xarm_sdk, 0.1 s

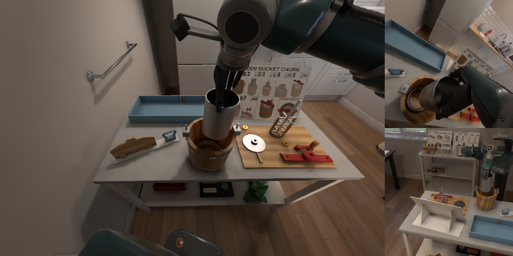R 463 62 328, -4 -1 -100, 98 17 -4, 92, tips 14 -10 123, 21 96 127, 3 98 126, -13 95 122, -28 96 106. Base. Camera 129 25 540, 64 23 -73, 34 -94 0
arm.set_servo_cartesian([462.9, 61.6, 327.6, -177.7, 0.5, 99.8])
arm.set_gripper_position(818)
arm.move_thumb(14.3, -10.4, 123.5)
arm.move_index(20.8, 96.3, 126.9)
arm.move_middle(3.4, 97.5, 125.5)
arm.move_ring(-12.6, 94.5, 121.6)
arm.move_little(-27.8, 96.5, 106.3)
base.move(0.0, 0.0, 0.0)

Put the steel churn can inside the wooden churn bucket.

arm.set_servo_cartesian([462.3, 65.6, 323.6, -177.3, 0.8, 100.0])
arm.set_gripper_position(685)
arm.move_thumb(14.2, 31.1, 126.0)
arm.move_index(19.2, 79.3, 128.9)
arm.move_middle(4.7, 79.4, 124.3)
arm.move_ring(-11.1, 88.4, 121.8)
